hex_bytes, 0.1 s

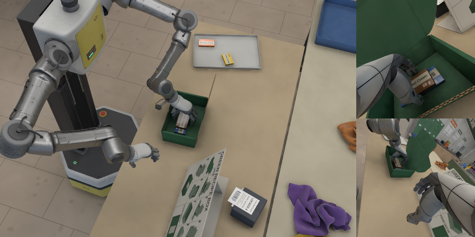R -138 1521 795, 0 100 2, 87 -1 49, 69, tips 12 8 134, 25 94 135, 7 94 135, -11 95 131. L 39 1677 1101, 0 100 0, -96 0 27, 71, tips 11 -7 134, 25 -94 135, 7 -94 136, -11 -94 131. Base. Camera 1713, 1 83 55, 100 -1 0

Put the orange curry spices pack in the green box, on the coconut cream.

80080080080080080055B8008008008008008008008008008008008007F17FA7328008008005627FF7DE80080080080080180F8007FF80C800800800800
